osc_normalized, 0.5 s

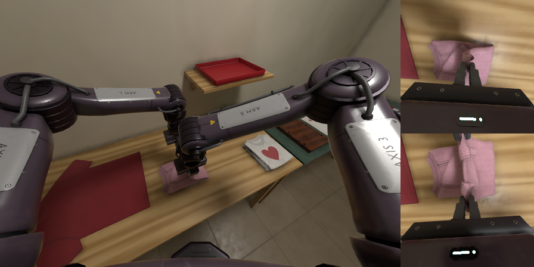R 425 48 136, 24 11 -97, 41 -91 0, 7. L 540 99 134, 0 0 -100, 42 -91 0, 8. Base. Head 0 45. Camera 137 2 644, 70 0 -71, 0 -100 0

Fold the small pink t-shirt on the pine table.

[-0.005, 0.008, 0.002, 0.000, 0.000, 0.000, 0.86, -0.005, 0.008, 0.002, 0.000, 0.000, 0.000, 0.89, 0.001, -0.001, 0.000, 0.000, 0.000]
